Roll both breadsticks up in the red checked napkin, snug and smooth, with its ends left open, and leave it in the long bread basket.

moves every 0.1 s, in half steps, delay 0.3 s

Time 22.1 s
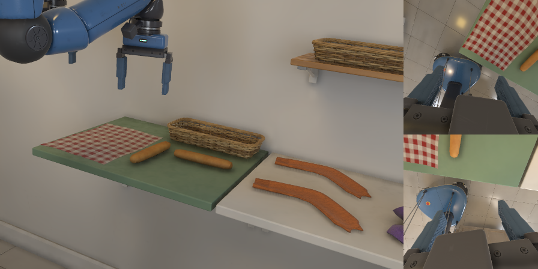C518 R472554495500600500599500489093e427520434 L404549543500600500599500489094e352502483

hold
B501499498
B505498494
B511496489
B517495483
B521493477
B525491473
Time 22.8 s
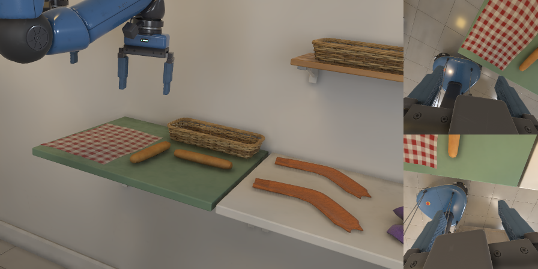C518 R474553494500600500599500488093e428520435 L407549544500600500599500488094e354502485

B529489470
B531488466
B532487464
B533487463
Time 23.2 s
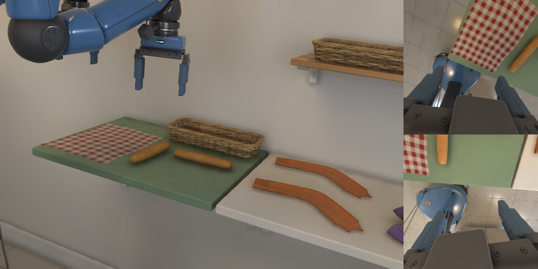C518 R483553496500600500598500481093e432520438 L420549550500600500598500481094e362502493

B534487463
B534487463
B532488464
B530489467
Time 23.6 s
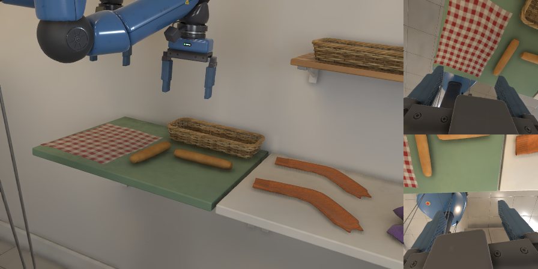C518 R502554496500600500595500469093e444520446 L445549558500600500595500469094e382502510

B527490470
B524491474
B519493479
B514495484
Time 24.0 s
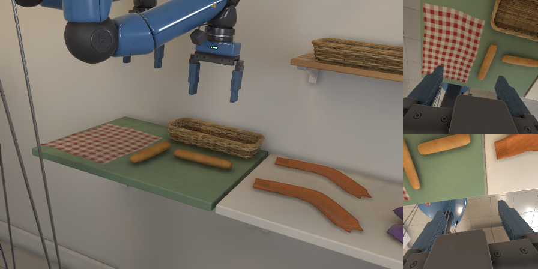C518 R516554495500600500591500459093e454520451 L467550563500600500591500459094e399502521

B509497490
B504499495
hold
hold
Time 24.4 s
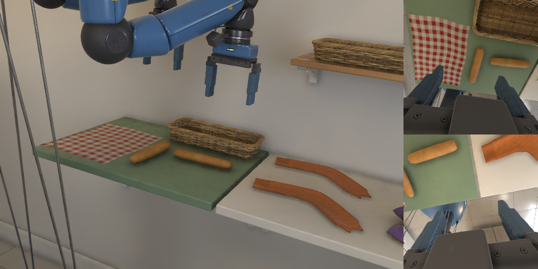C518 R524554494500600500589500454093e459520453 L478550564500600500589500454094e407502526

hold
hold
hold
E501500
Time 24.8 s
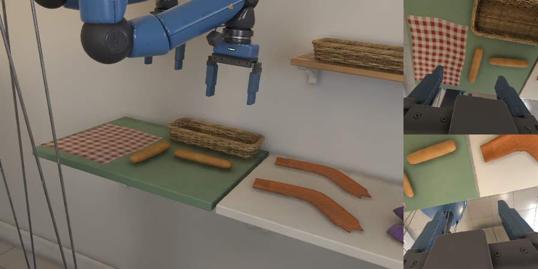C518 R523553493500600500589500454093e459520453 L477549563500600500589500454094e407502526

R500500500 L500500500 E514500
E541499
E574499
E600499
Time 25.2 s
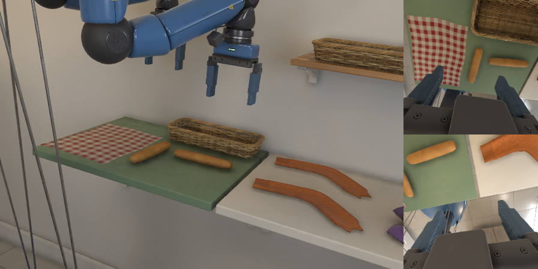C518 R524554493500600500589500454093e459520453 L478550563500600500589500454094e407502526

E611499
E603499
E576499
hold
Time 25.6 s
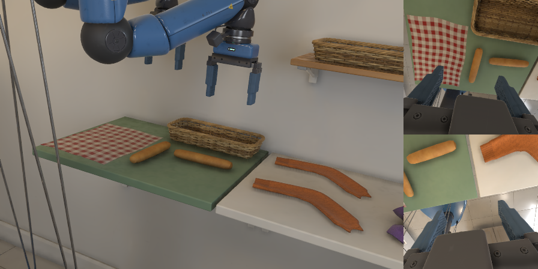C518 R523554493500600500589500454093e459520453 L477549563500600500589500454094e407502526

hold
hold
hold
hold
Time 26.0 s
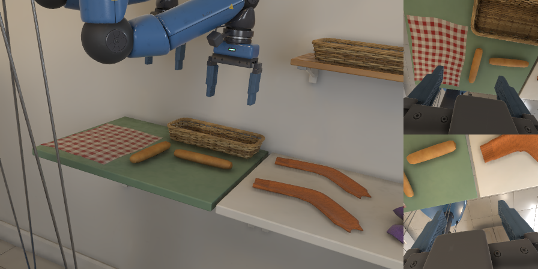C518 R523554493500600500589500454093e459520453 L477549563500600500589500454094e407502526

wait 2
R499500516502500499460 L486500505500508500460
R498502537502500496500 L470502510500518500460
R495506562 L447504516500532500460
R488510583500502503500 L429506522500544500500
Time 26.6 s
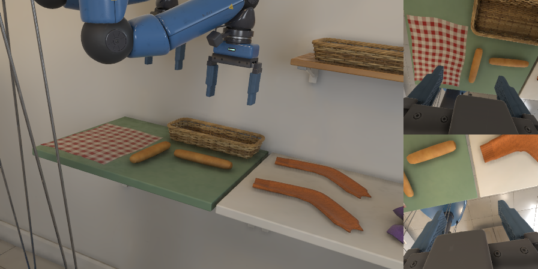C518 R523554494500600500589500454093e459520453 L477549563500600500588500453094e407502526

R470514586 L418508528500550500460
R451516581 L415508530500552500460
R431520568500502500500 L413508528500554500463
R415520557 L412506527500554503500
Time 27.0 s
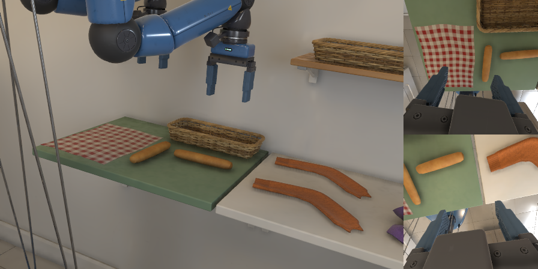C518 R522555506501600500589499453076e463520457 L467550567500600500576500435071e400506525

R409522552 L412506527501554502500
R409524552501502502500 L413506528500554500500
R410524554 L413508528501556502500
R410524554501502502500 L416508529501556502500
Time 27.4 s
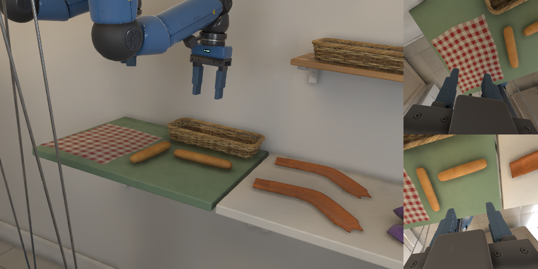C518 R508559522501600499588499452053e461520460 L448552573500600500543500410035e388512524

R416522552 L416508529500554500500
R426518544501502502500 L413508528500554500500
R448512530 L418506528501552502500
R468506517 L427504523501546502500
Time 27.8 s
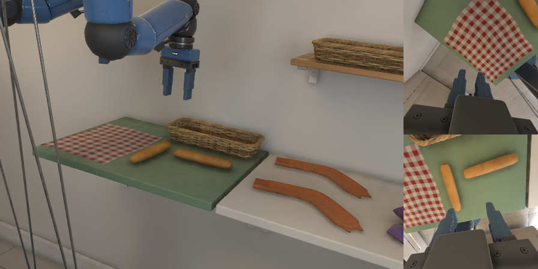C518 R486565535500600500587499451053e458519462 L426554580501600500498500400020e375516521

R486502508 L447504516501534502500
L469502509501522502500
L486500505
hold
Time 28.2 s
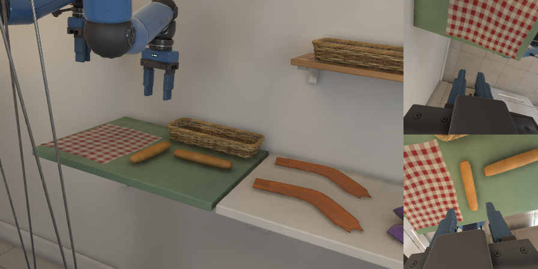C518 R475568541500600500587500451053e458519464 L409555586501600500462500407020e370518519

hold
R499500498
L500500500500502500500
hold
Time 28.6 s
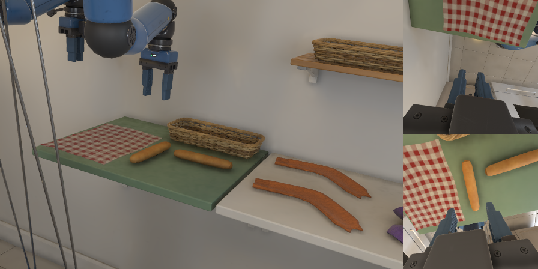C518 R476568541500600500587500451053e458519464 L406555587500600500456500410020e369518519

hold
hold
hold
R499502498 L500502500
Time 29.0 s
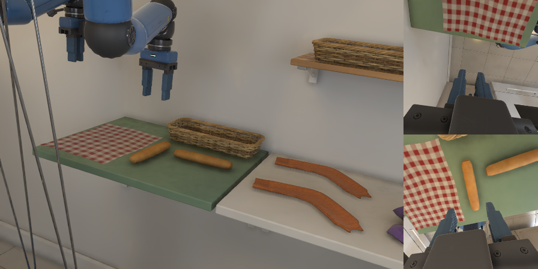C518 R475568541500600500587500451053e458519464 L406556587500600500455500411020e369518519

R499512498e500514500 L500512500e501512502
R500528500e500530500 L499526498e501530502
R500540500e500540500 L500540500e500540500
R501548502e500540500 L500550500e500542500
R500550500e499540498 L500550500e499542498
R500544500e499540498 L500544500e500540500
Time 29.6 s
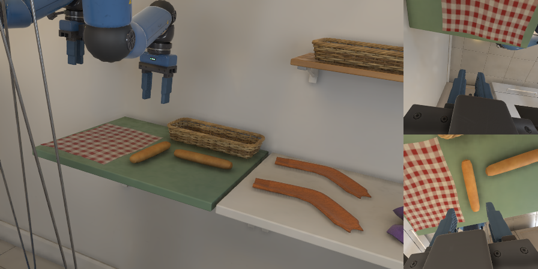C518 R475573541500600500587500451053e458525464 L406560587500600500455500411020e369523519

R500538500e500540500 L500538500e500540500
R500538500e500540500 L499538498e501540502
R500538500e500540500 L499538498e501540502
R500538500e500540500 L500538500e500540500
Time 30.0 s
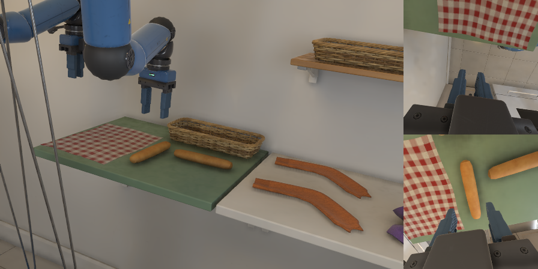C518 R475582541500600500587500451053e458531464 L406570587500600500455500411020e369530519

R500538500e500540500 L500538500e501540502
R500538500e500540500 L500538500e501540502
R500538500e500540500 L500538500e501540502
R500532500e500540500 L500532500e502540503
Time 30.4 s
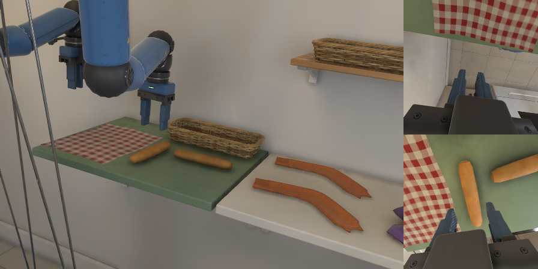C518 R475591541500600500587500451053e458540464 L406578587500600500455500411020e369539519

R499518498e500532500 L500518500e502532503
hold
L500500500
R500500500
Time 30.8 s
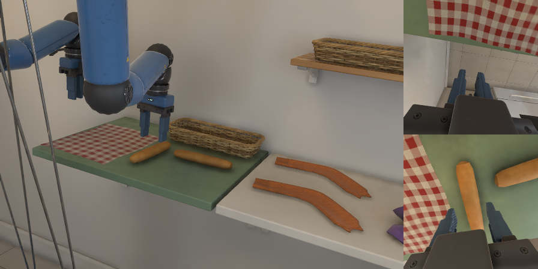C518 R475600541500600500587500451053e458551464 L406587587500600500455500411020e369549519

hold
hold
R498510494
R497520490499498498500
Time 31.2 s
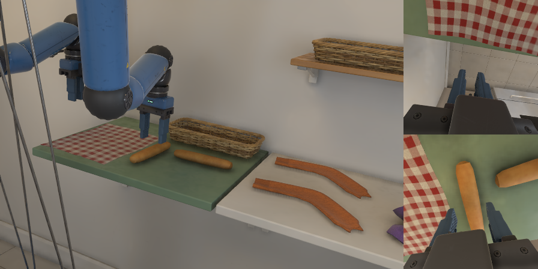C518 R475600541500600500587500451053e458551464 L406587587500600500455500411020e369549519

R497530490
R498538491502498499500
R499538496
R500530497
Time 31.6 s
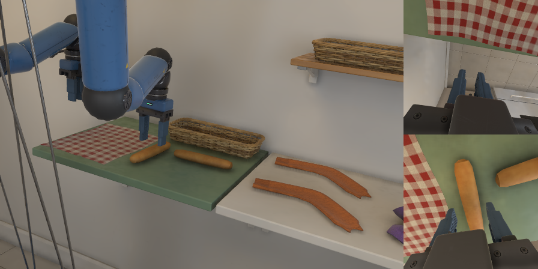C518 R475603540500600500587499451053e457551462 L406587587500600500455500411020e369549519

R500516500
hold
hold
R500500500500500500480
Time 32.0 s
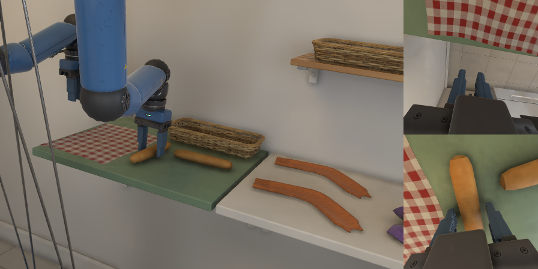C518 R475609539501600500588499452053e457551461 L406587587500600500455500411020e369549519

hold
hold
hold
hold
hold
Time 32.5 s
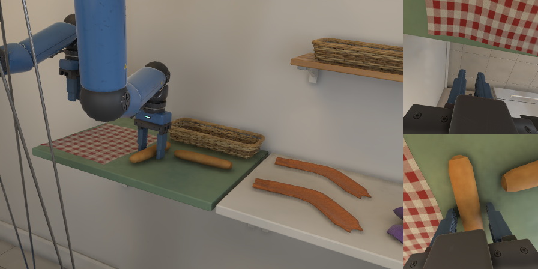C518 R475610539501600500588499452053e457551461 L406587587500600500455500411020e369549519

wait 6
R500488500
R500476500500498500500
R502462499500496500500
R506454495500492500500
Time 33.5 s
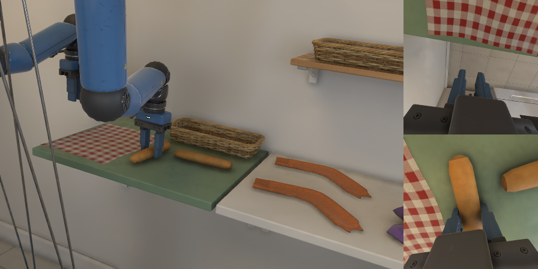C518 R475610539501600500588499452035e457552461 L406587587500600500455500411020e369549519

R514462492500478500500
R523478487498466501500
R531490484498456501500
R535498483500448500500
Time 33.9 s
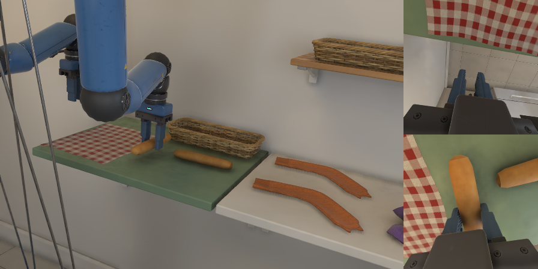C518 R476602539501600501590500457035e457552461 L406587587500600500455500411020e369549519

R535502480502446499500
R535502480500446500500
R535502480499446498500
R535502480499446498500
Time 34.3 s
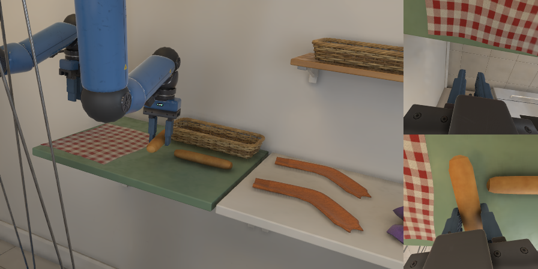C518 R483600535500600500600500491035e458552459 L406587587500600500455500411020e369549519

R535502480500444500500
R535502480500444500500
R535502480500446500500
R535502480500446500500
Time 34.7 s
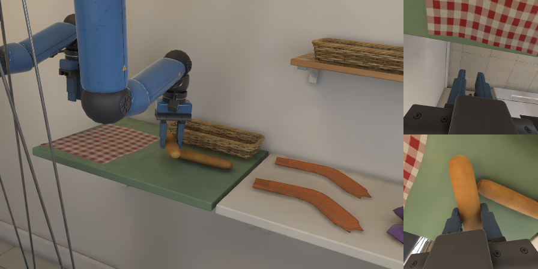C518 R491600531500600500595500532035e458552458 L406587587500600500455500411020e369549519

R535502480502446499500
R535502480500446497500
R534502482499448498500
R532502486500454500500
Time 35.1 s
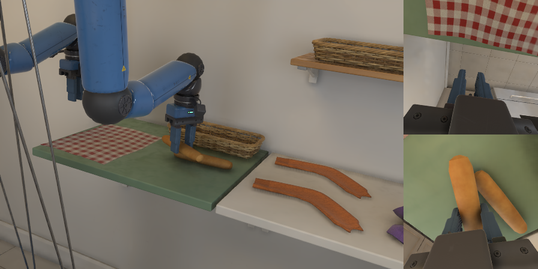C518 R499601526499600501573500568035e459552457 L406587587500600500455500411020e369549519

R524500489500466500500
R514500492499478498500
hold
R502498499500498500500
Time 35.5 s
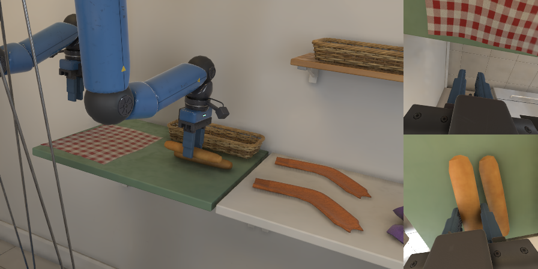C518 R506602523499600501544500590035e460552458 L406587587500600500455500411020e369549519

R500498500
hold
R500502500
R503510500
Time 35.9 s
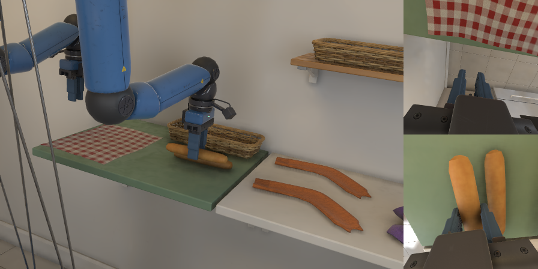C518 R507602522500600500537500593035e460552458 L406587587500600500455500411020e369549519

R506518501500502500500
R506528501
R503534500502500499506
R500528500
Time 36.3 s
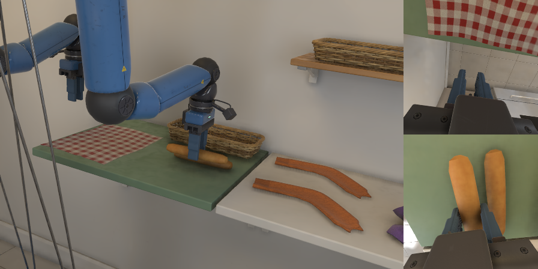C518 R508603522500600500538500593035e460552458 L406587587500600500455500411020e369549519

R499518498500500500500
R499506498
R498496497
R498478497
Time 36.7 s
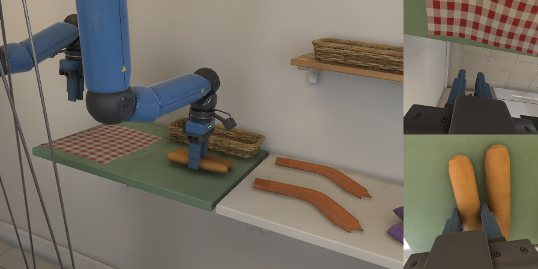C518 R508610522500600501538499593041e460552458 L406587587500600500455500411020e369549519

R500464500
R502460506
R504464512500500500540
R508476517500500500540
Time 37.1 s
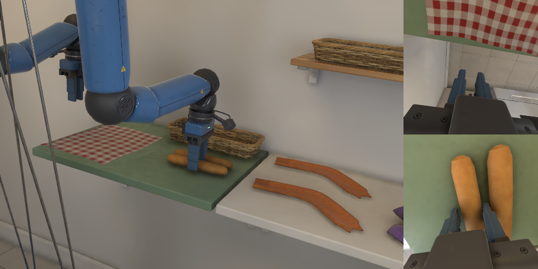C518 R508607522500600501538499593041e460552458 L406587587500600500455500411020e369549519

R509488521500500500540
R507496520500500500540
R508498517500500500540
R506500511500500500530
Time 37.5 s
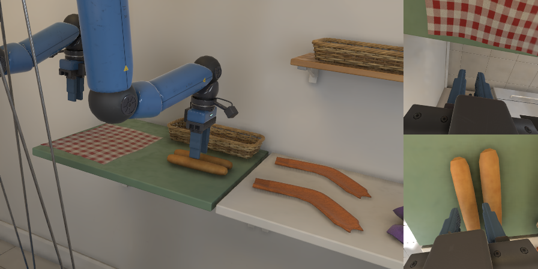C518 R509601525500600501538499592042e462551461 L406587587500600500455500411020e369549519

hold
R501500502
hold
hold
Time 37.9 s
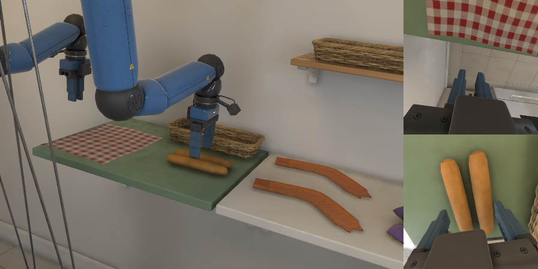C518 R511600528500600500538500593081e464551463 L406587587500600500455500411020e369549519

hold
hold
hold
R497510500
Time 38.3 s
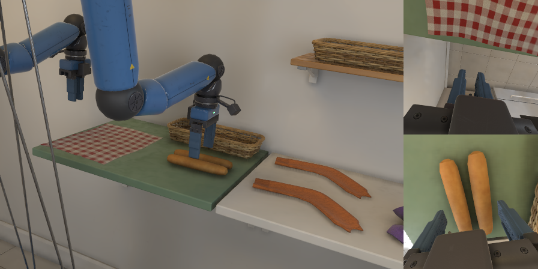C518 R511600528500600501538499593093e464551463 L406587587500600500455500411020e369549519

R496522501
R497534500
R500538500
R500532500
R500522500
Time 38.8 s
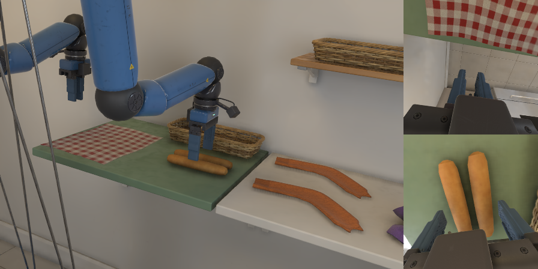C518 R510604528500600500538500593093e464551463 L406587587500600500455500411020e369549519

R500512500
hold
hold
R500498500500500500476
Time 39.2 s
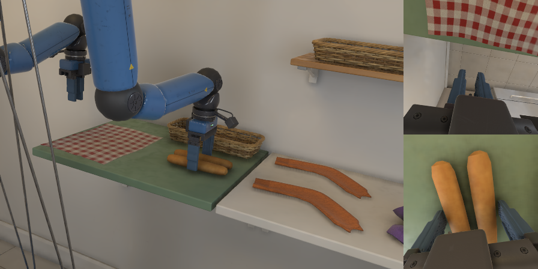C518 R510610528500600500538500593093e464551463 L406587587500600500455500411020e369549519

hold
hold
hold
hold
hold
